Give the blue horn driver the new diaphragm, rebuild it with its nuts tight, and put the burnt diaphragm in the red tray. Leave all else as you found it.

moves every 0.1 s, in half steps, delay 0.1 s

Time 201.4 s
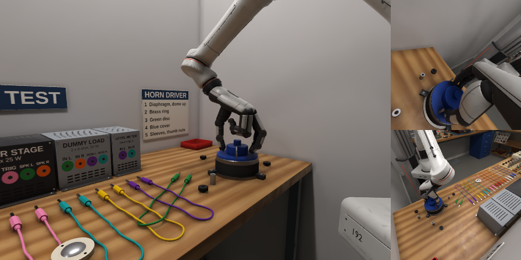C508 R535536423500600500594500466076t521518677i534615678m509615678r486557593l470556584e560428357

Ri500488500m500488500
Rt501506499i500499499m500499499r500500499
Rt502519497i499495499m499495498r500500496l501500497
Rt502531494i498490498m499489496l501501496
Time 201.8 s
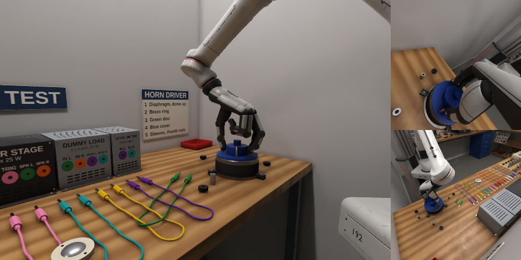C508 R535536424500600500594500467064t521524677i534609678m509609678r486557593l470556584e560428357

Rt502529494i498487498m499487496r500500496
R501494499t502531493i498483497m500483496r500500496l501501496
R501482499500502500500r500500496
R501466499r500501496l500501497
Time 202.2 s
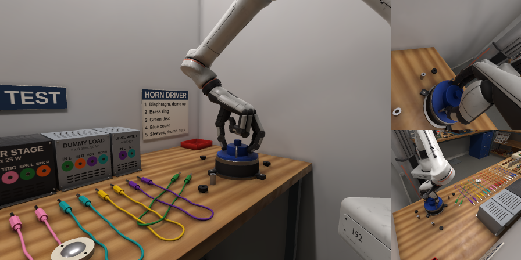C508 R535536424500600499594500467062t521526676i533609678m509609678r486557587l470557579e560428357

R501458499r500501496l500501497
R500458497
R500454497i499484498r499501496l500501497
R497454500
